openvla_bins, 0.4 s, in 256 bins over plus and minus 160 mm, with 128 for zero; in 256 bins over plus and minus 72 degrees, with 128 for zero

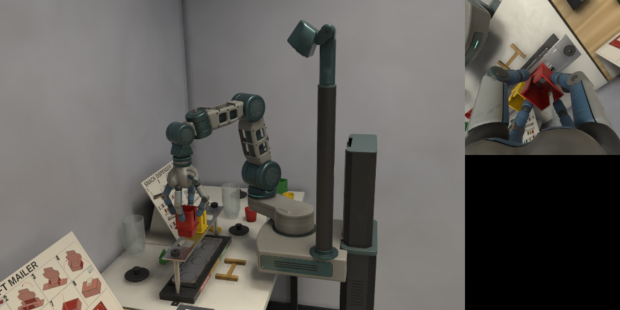R -154 184 1491, 4 96 28, -96 -4 27, 71, tips 0 -45 158, 36 0 162, 0 45 158, -35 0 162. Base. Camera 851, -4 -96 -28

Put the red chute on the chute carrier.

129 142 131 128 128 128 113 128 128 128 128 128 128 128 128 128 128 128 128 128 128 128
